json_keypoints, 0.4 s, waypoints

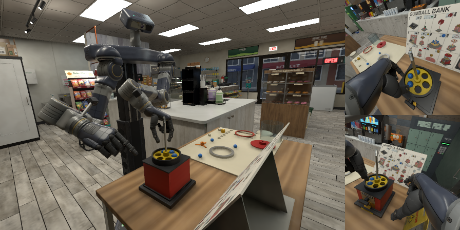R 454 -392 1090, 17 50 -85, 96 11 26, 68, tips 15 -9 124, 15 104 124, 6 43 74, -10 40 67, -22 39 59. L 469 -226 1088, 25 -18 -95, -56 -83 0, 16, tips 15 -25 124, 15 -68 125, 6 -43 74, -10 -40 66, -21 -39 59. Base. Camera 895 -628 1314, -66 72 -22, 74 67 -4
{"right": {"points": [433.2, -451.8, 1192.3, 411.5, -397.1, 1078.9, 495.6, -387.3, 1101.4], "thumb": [15.1, -9.1, 123.8], "index": [15.4, 103.7, 124.4], "middle": [5.9, 43.4, 74.4], "ring": [-10.3, 39.9, 66.8], "little": [-21.6, 39.1, 59.5]}, "left": {"points": [439.0, -204.6, 1201.7, 459.4, -240.6, 1087.6, 479.6, -210.9, 1087.5], "thumb": [15.4, -24.8, 124.4], "index": [15.4, -68.5, 125.5], "middle": [6.4, -43.1, 74.5], "ring": [-9.6, -40.2, 65.7], "little": [-21.4, -39.3, 59.4]}, "base": [0.0, 0.0, 0.000]}

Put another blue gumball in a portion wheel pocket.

{"right": {"points": [411.0, -374.1, 1190.0, 395.8, -324.1, 1078.1, 450.7, -311.1, 1091.5], "thumb": [15.1, 12.2, 125.0], "index": [15.0, 83.8, 125.8], "middle": [5.8, 43.1, 74.8], "ring": [-10.3, 40.0, 67.0], "little": [-21.4, 39.1, 59.5]}, "left": {"points": [469.9, -148.6, 1238.2, 492.2, -192.9, 1127.5, 514.7, -165.1, 1126.7], "thumb": [15.4, -24.9, 124.4], "index": [15.3, -68.5, 125.5], "middle": [6.3, -43.2, 74.7], "ring": [-9.6, -40.3, 65.3], "little": [-21.2, -39.5, 59.2]}, "base": [0.0, -0.5, 0.000]}
